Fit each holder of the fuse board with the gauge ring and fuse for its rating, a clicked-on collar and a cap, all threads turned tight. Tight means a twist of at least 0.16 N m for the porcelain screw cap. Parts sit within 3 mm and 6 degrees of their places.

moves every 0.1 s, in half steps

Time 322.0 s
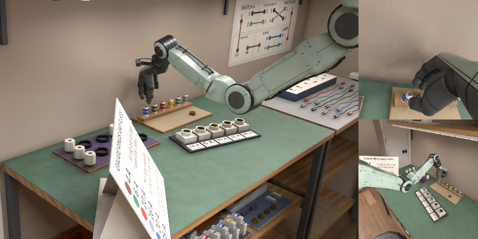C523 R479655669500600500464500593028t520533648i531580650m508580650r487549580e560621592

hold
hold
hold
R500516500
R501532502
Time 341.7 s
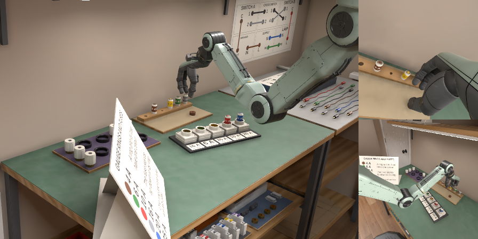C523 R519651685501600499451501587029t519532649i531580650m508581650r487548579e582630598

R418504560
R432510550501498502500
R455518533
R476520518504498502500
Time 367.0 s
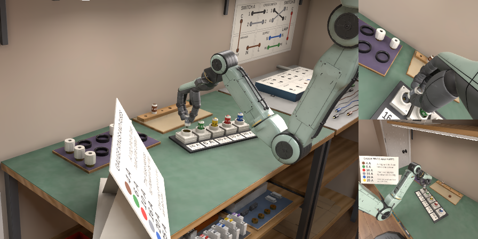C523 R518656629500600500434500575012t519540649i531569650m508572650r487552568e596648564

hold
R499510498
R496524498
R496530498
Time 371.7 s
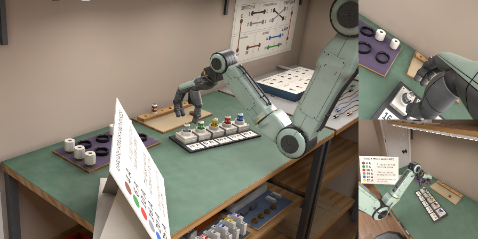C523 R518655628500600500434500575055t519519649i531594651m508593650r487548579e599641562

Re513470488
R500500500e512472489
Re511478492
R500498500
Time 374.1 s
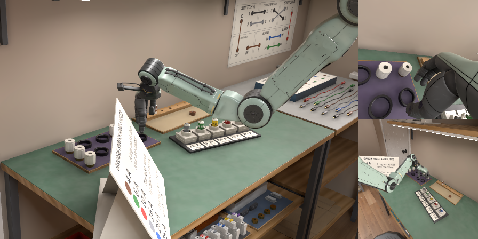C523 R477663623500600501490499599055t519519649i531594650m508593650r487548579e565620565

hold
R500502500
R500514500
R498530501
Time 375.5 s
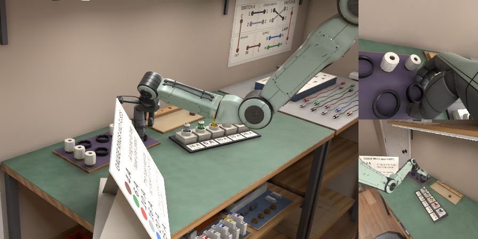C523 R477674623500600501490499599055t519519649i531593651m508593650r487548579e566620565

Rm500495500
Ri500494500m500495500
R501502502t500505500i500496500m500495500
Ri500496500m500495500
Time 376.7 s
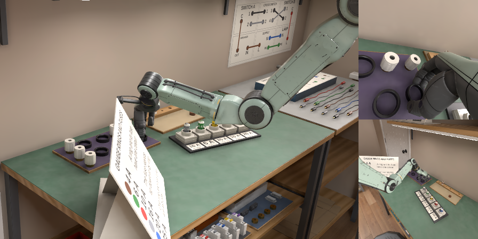C523 R477674623500600500490500599041t520524648i531583650m508585650r487548574e566621565

Rr500500497
R500502500500500500500r500501497
R500500500
R500494500r500501497
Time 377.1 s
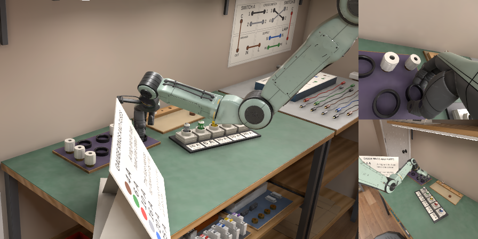C523 R477674623500600500490500599040t520524649i531583650m508585650r487549571e566621565

R501482502
R504464502r500501498
R511448504
R529434513500498500500r500502499
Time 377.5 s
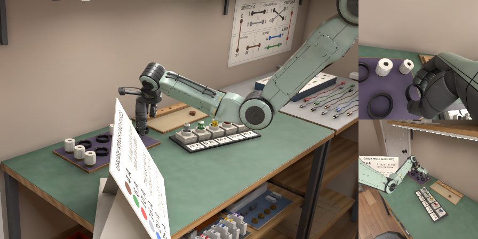C523 R478667623500600501490499599040t520524649i531583650m508585650r487550569e566621565

R549428523
R571440532499496498500
R584460537499494498500
R592476541
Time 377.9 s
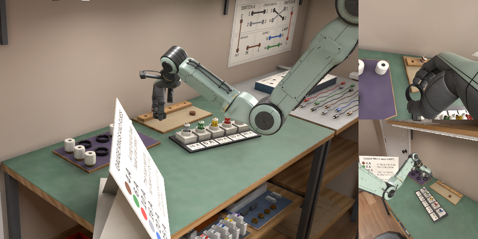C523 R495654631499600500486500599040t520524649i531583650m508585650r487552568e575625566

R595488542500496500500
R596496543500494500500
R596500543500494497500
R597500540500496497500
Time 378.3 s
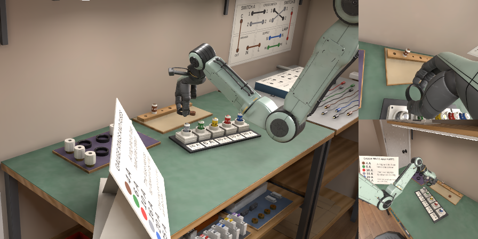C523 R517653641500600500482500598040t520524649i531583650m508585650r487552568e589630566

R595500542500496500500
R595500542500496500500
R595500542502496499500
R595502542502496499500
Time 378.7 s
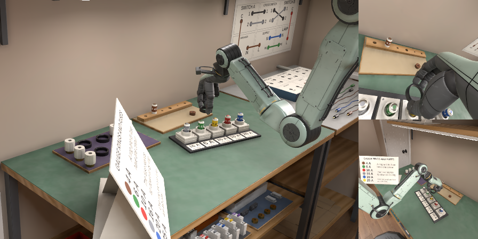C523 R538653650499600500479499598040t520524649i531583650m508585650r487552568e600633564

R595502542500496497500
R595500542499496498500
R595500542500494500500
R592502541
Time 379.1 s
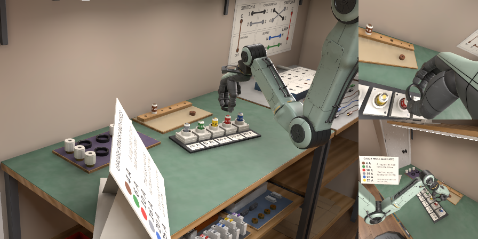C523 R559653659499600500474500597040t520524649i531583650m508585650r487552568e608634564

R586508536502496499500
R561516525
R535522514
R515514507
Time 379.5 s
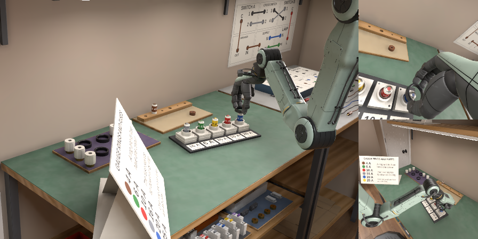C523 R571656664499600500473500596040t520524649i531583650m508585650r487552568e611635563

hold
hold
hold
R497516500
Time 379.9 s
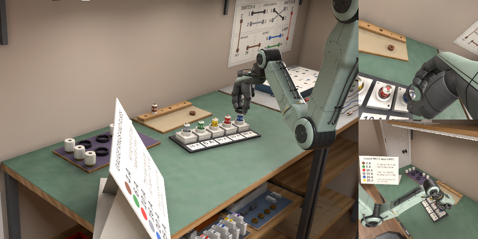C523 R571657664500600501473499596040t520524649i531583650m508585650r487552568e611635563

R497534500
R499546498
R500548500
R500538500
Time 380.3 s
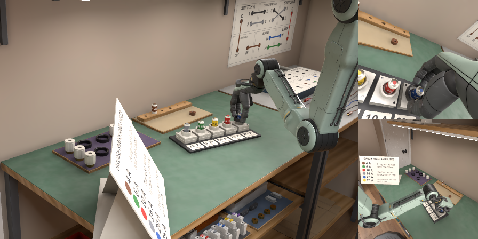C523 R571667664500600500473500596040t520524649i531583650m508585650r487552568e612635560

R500522500
R500510500
hold
hold
R499504498t502526494i498488497m499486495
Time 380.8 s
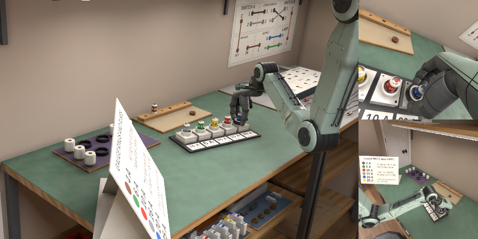C523 R571668664500600501473499596040t520524649i531583650m508585650r487552568e613636559

R499508498t504540487i498480494m499479491
R500516500t505547483i497477493m499476490
R502528499t505548482i497476493m499476490
R500538497t505549482
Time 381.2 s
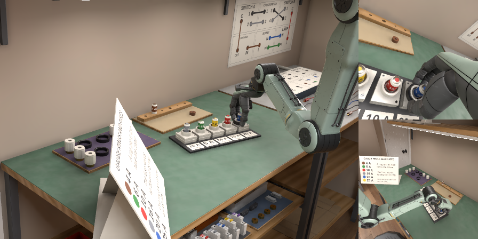C523 R571669665499600502473498596039t519525649i531582649m508583649r487552568e613635559

R500546497t505549481m499477492
R500548497
hold
R500534500
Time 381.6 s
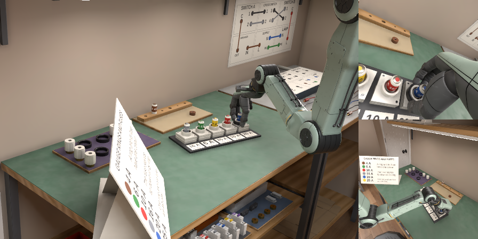C523 R571669665499600503473497596039t519525648i531582649m507583649r487552568e613635558

R502518499
R500504500
R500492500
R500492497
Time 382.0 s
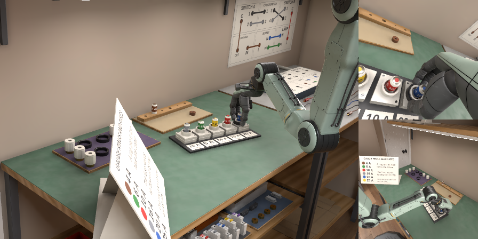C523 R571669664500600500473499596039t519525648i531582650m507584650r487552568e613636559

R499492498
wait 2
Rt502526494i498488497m500487496
Rt500501500i500500501m500499500
Rt500499500i500501500m500501500
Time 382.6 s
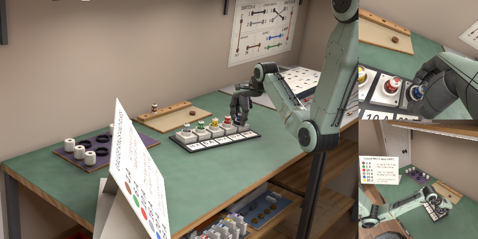C523 R571668665500600501473499596042t519523649i531584651m507585650r487552568e613636559

hold
Rt500500499i500500499m500500499
Ri500501500m500500499
Rt500496500i500505500m500504500r500500501
Rt500495500i500508500m500509500r500498505
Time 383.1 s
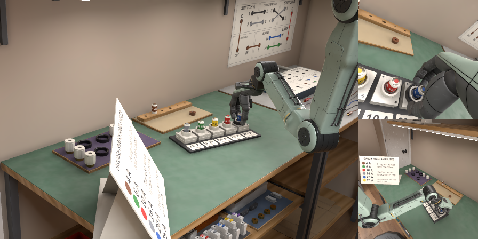C523 R571668664500600501473499596045t519522648i531586650m507587650r487552568e613635559

Ri500508500r500499506
Ri500504500m501504500r500499506
Rt501500501m501500500r500499506
Rr500498505
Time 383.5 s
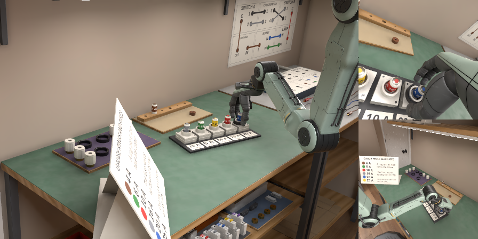C523 R571668664500600501473499596057t519518648i531593650m508595650r487550575e613636559

Rm500499500r500499504
Rt500501500
R500492500r500500501
R500480500
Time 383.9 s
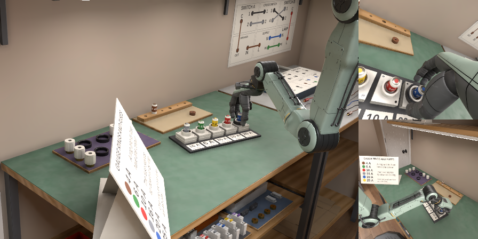C523 R571667664500600501473499596055t520519649i531593650m508594650r487549580e613636559

R500470500
R496468498
R476464488
R447456472500502500500
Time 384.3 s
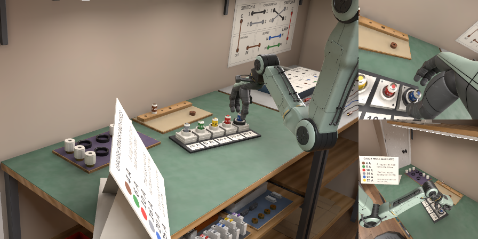C523 R569660663500600501473499596055t520519649i531593650m508594650r487549580e612635561

R423460460499504498500
R411474454499504498500
R404486451500504500500
R403494450498504501500
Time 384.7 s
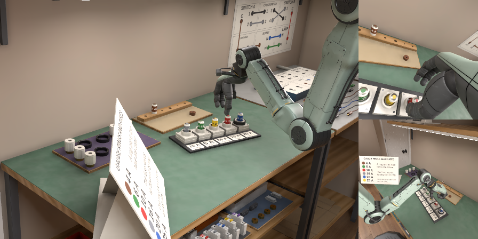C523 R553654655501600501476499597055t520519649i531593650m508594650r487549580e606635562

R405500448498504501500
R404500451498504501500
R403500450498504501500
R403500450
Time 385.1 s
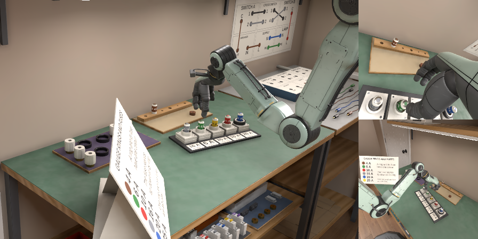C523 R528653642500600500480500598055t520519649i531593650m508594650r487549580e598633563

R403500450500504500500
R406500450
R405500448498504501500
R403500450500504503500
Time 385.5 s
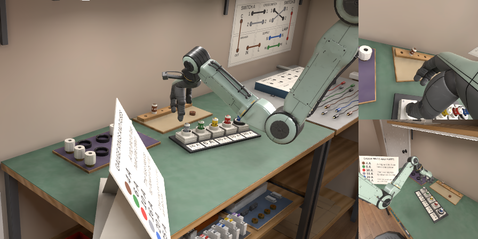C523 R507654630501600500483500599055t520519649i531593650m508594650r487549580e586630564

R404500451500504503500
R406500450498504501500
R406502450500504500500
R407506452500504500500
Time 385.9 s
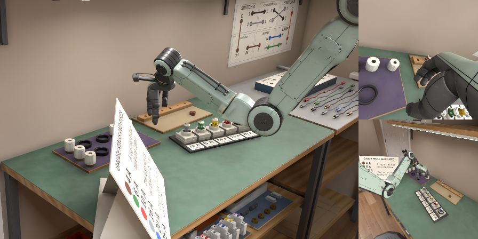C523 R486654619501600501487500599055t520519649i531593650m508594650r487549580e571624563

R414516454498504501500
R419528458500504503500
R438536466
R464538482
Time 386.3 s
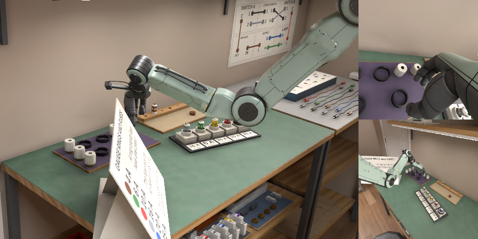C523 R469659610501600500490500599055t520519649i531593650m508594650r487549580e558616560

R485530493
R497512500
hold
hold
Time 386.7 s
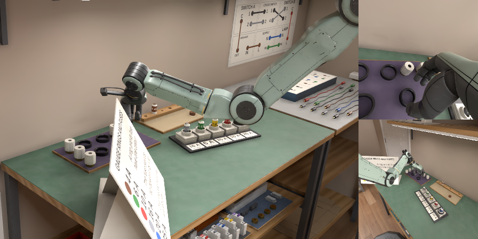C523 R466663609500600500490500599055t520519649i531593650m508594650r487549580e557616560

hold
R501516502
R502532503
R502542503
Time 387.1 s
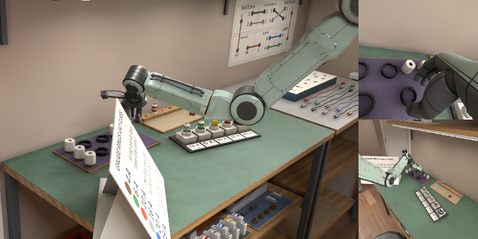C523 R466667609500600500490500599055t520519649i531593650m508594650r487549580e558616560

R501544502
R500534500
R500522500
R500510500
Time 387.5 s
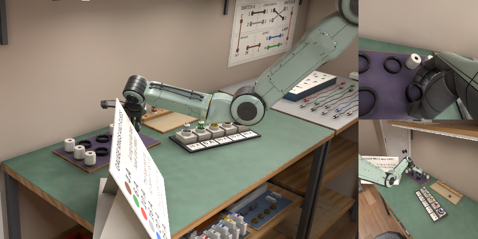C523 R466674609500600500489500599055t519519649i531593650m508594650r487549580e558616560

hold
hold
Rt500504500i500496500m500496500
Rt500505500i500494500m500495500
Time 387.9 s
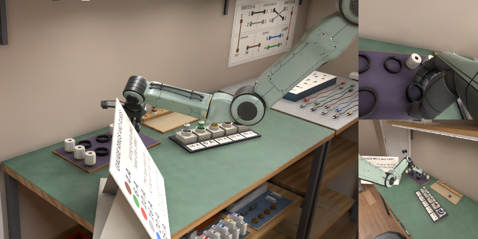C523 R466674609500600500489500599053t519520649i531591650m508592650r487549580e558616560

Rm500495500
Rt500505500i500494500m500495500
Rt500505500i500494500m500495500
Rt500505500i500494500m500495500
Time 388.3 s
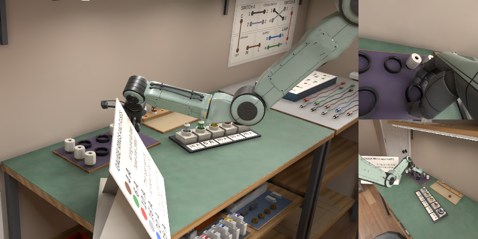C523 R466674609500600500489500599044t519521649i531584650m508585650r487549580e558616560

Rt500501500i500499500m500495500
Rt501509499i499496499m500497499r500500499
Rt501518497i499493498m500495498r500500496
Rt502525495i498490498m500492497
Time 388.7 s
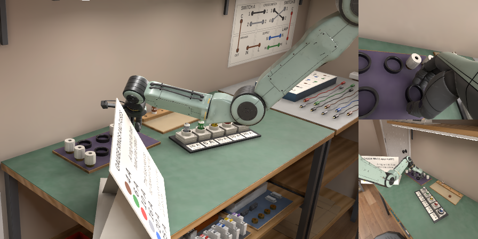C523 R466674609500600500489500599042t519522649i531583650m508584650r487549578e558616560

Ri499490498r500500496
Rt502524495i499489497m499490497r500500497
Rt502523495i499488497r500500497
Rr500500497
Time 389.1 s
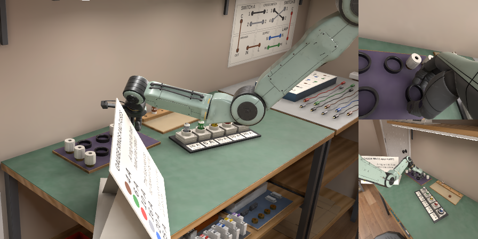C523 R466674609500600500489500599041t519523649i531582650m508584650r487549574e558616560

Rm500490497r500501497
hold
R500498500r500501497
R500490500
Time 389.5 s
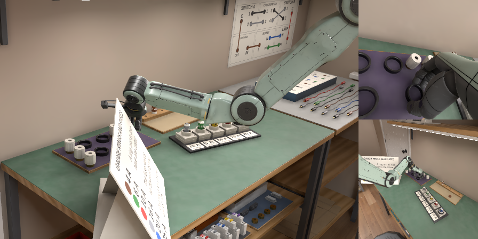C523 R466674609500600500490500599041t519523649i531582650m508584650r487550570e558616560

R501474502
R505456504r500501498
R520440510
R541428519500498500500
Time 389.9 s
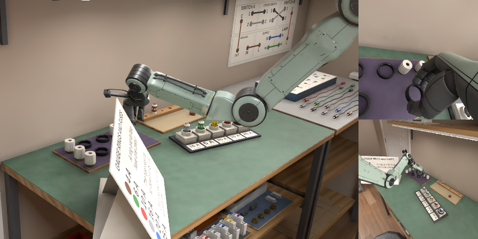C523 R469663611499600501489499599041t519523649i532582650m508584650r487551567e559617560

R561434529499496498500
R576450539499496498500
R586470543499496498500
R592484547502496499500
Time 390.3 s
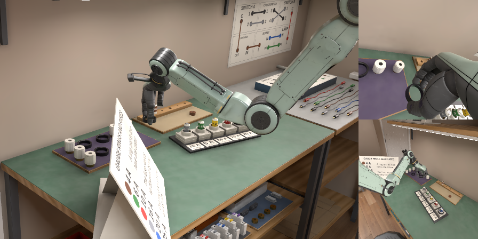C523 R487653620499600500486500599041t519523649i532582650m508584650r487551567e570624563

R594494547502496499500
R594498547499494498500
R594500547499494498500
R594502547
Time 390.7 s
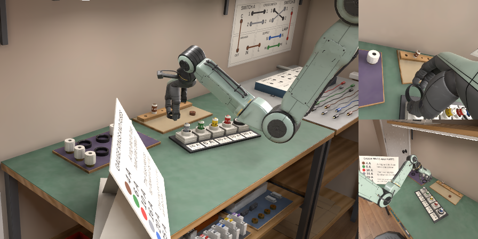C523 R508653630499600500482500598041t519523649i532582650m508584650r487551567e585630563

R593502546502496499500
R592500547502494499500
R592500547
R594500547499496498500
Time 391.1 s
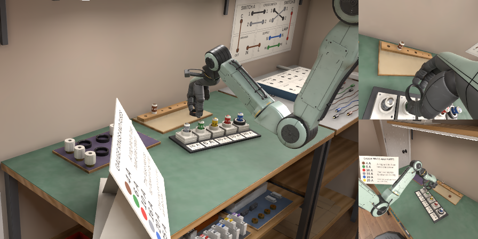C523 R526653639499600500479500598041t519523649i532582650m508584650r487551567e598633562

R594500547500494500500
R593500546502496499500
R590504545502496499500
R588506545502496499500
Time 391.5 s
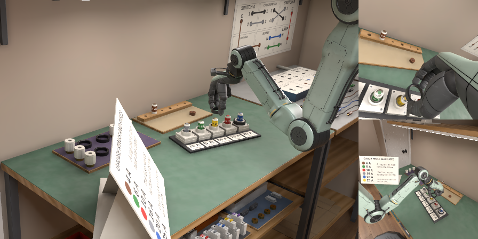C523 R549653651499600500474500597041t519523649i532582650m508584650r487551567e606635561

R573512535500496497500
R547518523
R523518511500500500500
R507510502
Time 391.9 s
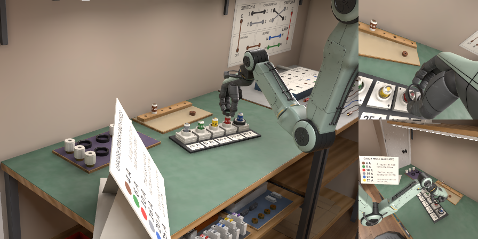C523 R558657655499600500473500596041t519523649i532582650m508584650r487551567e610635560

R500502500502500499500
hold
hold
R498516501
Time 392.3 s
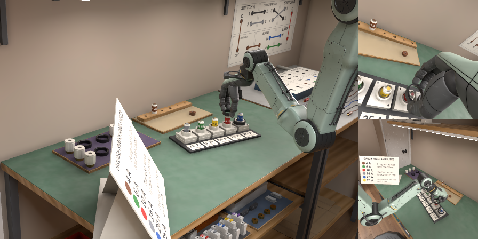C523 R558657656500600501473499596041t519523649i532582650m508584650r487551567e610635560

R497532502
R497544500
R500546500
R500538500
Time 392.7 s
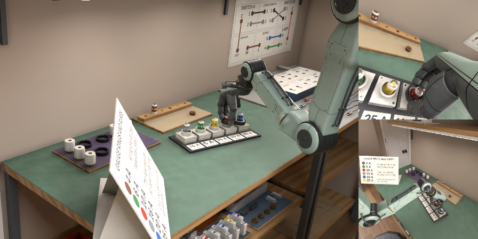C523 R558667656500600500473500596041t519523649i532582650m508584650r487551567e611636557

R500524500
R500510500
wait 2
R500502500t501528494i498486497m500488496
R500506500t503542486i497479493m500481492r500500501
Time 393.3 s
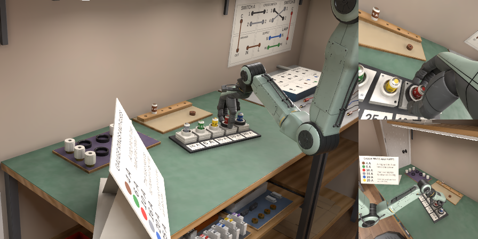C523 R558669656500600501473499596040t519523649i531582650m508584650r487551567e612636556

R500516500t504549482i496475492m499477491
R500528500t505550481i496475492m499477491r500501500
R500536500
R502546499t507550481
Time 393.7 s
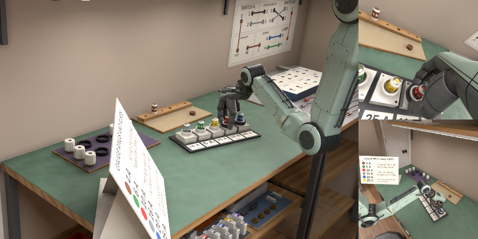C523 R558669656499600502473498596039t518523649i531581650m508582649r487552568e612636556

R500548500
hold
R502534499
R502518499
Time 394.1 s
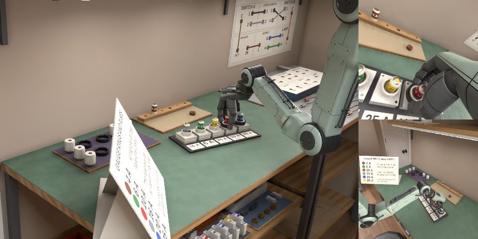C523 R558669656499600502473497596039t518523649i531581649m508582649r487552567e612636556

R500504500
R502492499
R502490499
R500492500
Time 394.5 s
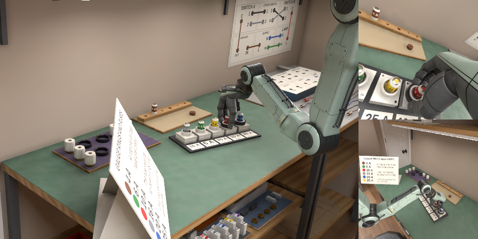C523 R558669656500600500473500596039t518524649i531581650m508583650r487552567e612636556

hold
hold
Rt503527494i498487497m499488496
Rt500501500i500499500m500499500
Rt500499500i500501500m500501500
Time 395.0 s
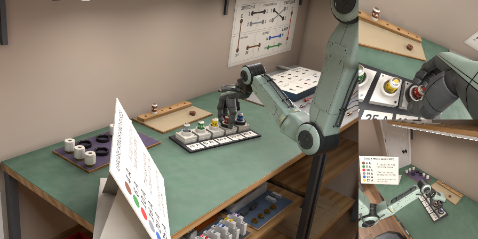C523 R558668656500600501473499596042t518522649i531582650m508584650r487552567e612636556

hold
Rt500501500i500501500m500501500
Rt500500499i500501500m500501500
Rt500496499i500505499m500505499r500500501
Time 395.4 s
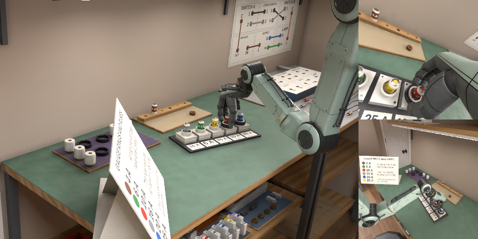C523 R558668656500600501473499596045t518521649i531584650m508585650r487552567e612636556

Rt501495499i500508499m500508499r500498505
Rt501496500i500509500m500508500r500497508
Rt501500500m500504500r500497508
Rr500499506
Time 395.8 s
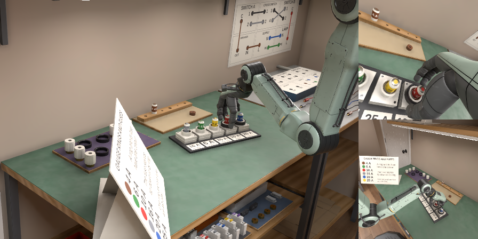C523 R558668656500600501473500596057t519517648i531593650m508593650r487548576e612636556

Rr500500504
Rt501501501
Rr500500502
R500492500
